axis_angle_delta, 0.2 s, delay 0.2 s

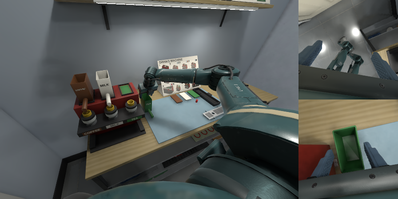R 582 -345 125, 42 -9 -90, -20 -98 1, 67. L 340 400 350, 0 -1 -100, 64 -76 1, 110. Base. Head -34 38. Camera 101 -48 529, 65 -44 -62, -56 -83 0

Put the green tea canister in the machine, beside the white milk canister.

right position: 0.0 0.0 -3.2
left position: 0.0 0.0 0.0
base: 0.0 0.0 0.0
head: 0.1 0.0
